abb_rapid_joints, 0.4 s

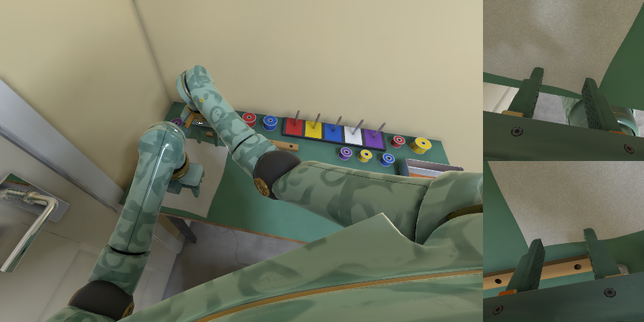R joints 47 -15 -10 56 133 123 7, 553 -70 57, 0 -1 -100, 54 84 0, 46. L joints 26 -6 -35 95 73 -154 70, 405 31 58, 0 0 -100, -54 -84 0, 46. Torso joints 372. Base. Head -20 57. Camera 121 -23 595, 51 -19 -84, -35 -94 0
T_ROB_R: MoveAbsJ [47.3,-15.0,-10.2,55.6,132.6,123.4,6.6], vmax, fine, tool0;
T_ROB_R: g_MoveTo 46.2;
T_ROB_L: MoveAbsJ [26.0,-5.6,-34.8,95.2,72.7,-153.7,70.3], vmax, fine, tool0;
T_ROB_L: g_MoveTo 45.6;
Set_torso [372.0];
Set_base [0.0,0.0,0.0];
Set_head [-20.2,57.3];

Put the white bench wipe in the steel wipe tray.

T_ROB_R: MoveAbsJ [47.2,-14.9,-10.2,55.8,132.7,123.5,6.4], vmax, fine, tool0;
T_ROB_L: MoveAbsJ [26.0,-5.7,-34.9,95.1,72.7,-153.8,70.4], vmax, fine, tool0;
Set_base [22.8,35.7,0.0];
Set_head [-20.3,57.3];
